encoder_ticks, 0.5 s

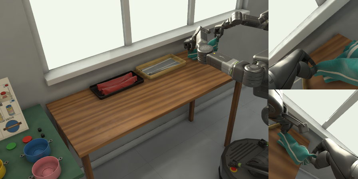R joints 107 42 -78 97 58 -78 56, 641 -178 160, 15 1 -99, 99 0 15, 0, tips 16 39 123, 16 54 124, 7 46 63, -10 43 56, -22 42 51. L joints 102 2 -82 47 54 -68 50, 745 -3 68, 5 0 -100, -100 -1 -5, 0, tips 16 -38 123, 17 -54 124, 7 -45 63, -10 -43 56, -22 -42 51. Torso joints 148. Base. Camera -550 1330 937, 71 -44 -55, -56 -83 -6
3270,2522,1166,3156,2707,1155,2684,0,16,39,123,16,54,124,7,46,63,-10,43,56,-22,42,51,3209,2065,1115,2584,2665,1275,2621,0,16,-38,123,17,-54,124,7,-45,63,-10,-43,56,-22,-42,51,148,0,0,2048

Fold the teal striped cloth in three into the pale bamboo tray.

3304,2524,1188,3221,2732,1083,2720,0,16,45,121,17,49,122,7,45,63,-10,43,56,-22,42,51,3239,2208,1134,2854,2644,1179,2715,0,16,-45,121,18,-46,121,7,-44,64,-11,-43,56,-21,-41,52,148,0,0,2048
